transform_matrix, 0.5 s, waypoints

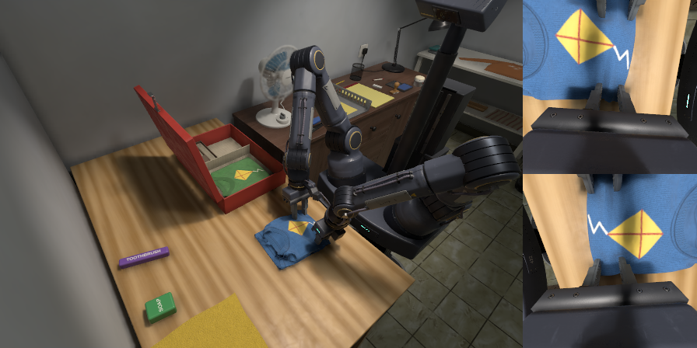R 355 -110 21, 2 21 -98, 100 -10 0, 32. L 368 15 22, -2 -21 -98, -99 10 0, 28. Base. Camera 887 339 802, -46 -59 -66, -80 60 2
right matrix: 0.093 0.995 0.022 0.355 0.973 -0.095 0.209 -0.110 0.210 0.002 -0.978 0.021; gripper: 0.032
left matrix: -0.102 -0.994 -0.024 0.368 -0.973 0.105 -0.208 0.015 0.209 0.002 -0.978 0.022; gripper: 0.028
base: 0.000 0.000 0.000

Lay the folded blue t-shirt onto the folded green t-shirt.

right matrix: 0.093 0.995 0.019 0.361 0.974 -0.095 0.208 -0.110 0.208 -0.001 -0.978 0.019; gripper: 0.014
left matrix: -0.099 -0.995 -0.024 0.373 -0.973 0.102 -0.207 0.015 0.208 0.003 -0.978 0.019; gripper: 0.014
